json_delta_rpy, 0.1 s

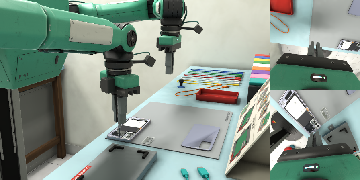R 484 -124 62, 1 1 -100, 88 -47 0, 8. L 520 198 132, -1 0 -100, -1 -100 0, 8. Base. Camera 807 -786 337, -38 89 -26, 92 39 0

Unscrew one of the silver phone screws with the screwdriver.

{"right": {"grip": 0.00}}
